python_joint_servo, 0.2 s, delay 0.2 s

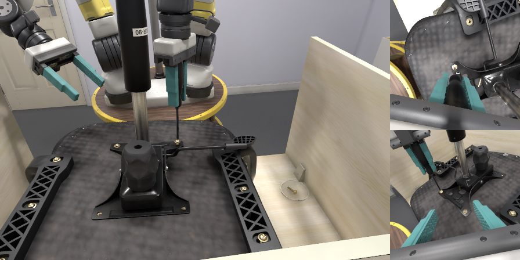R joints -15 -11 -45 137 51 55 -121, 434 -173 369, 47 68 -57, 82 -57 0, 74. L joints -21 9 -2 110 -8 60 80, 497 47 352, 6 -4 -100, 84 -54 7, 27. Camera 1071 21 645, -82 10 -56, 13 99 -2
right.servo_j([-0.253, -0.186, -0.788, 2.388, 0.895, 0.963, -2.109])
right.gripper.move(0.074)
left.servo_j([-0.362, 0.151, -0.031, 1.918, -0.145, 1.054, 1.396])
left.gripper.move(0.027)

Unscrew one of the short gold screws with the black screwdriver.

left.servo_j([-0.288, 0.156, 0.055, 1.913, -0.161, 1.057, 0.557])
left.gripper.move(0.000)
